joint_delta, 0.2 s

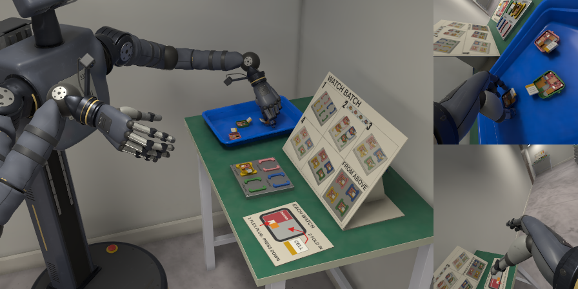R joints 59 52 -34 141 33 -89 128, 514 -167 394, 66 65 -38, 72 -70 5, 96, tips 15 -12 123, 21 106 124, 4 106 125, -13 107 122, -28 104 102. L joints -9 62 16 83 88 -62 -68, 461 559 19, 17 18 -97, -73 69 0, 33, tips 15 -14 124, 16 -80 126, 6 -44 74, -10 -40 66, -21 -39 60. Torso joints 667. Base. Camera 1053 -898 933, -41 73 -54, 88 47 -4

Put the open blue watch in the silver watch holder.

R501498499499499500500500 L502497497496499503496501t500501500i500500500m500500500r500500500l500500500 B500500500
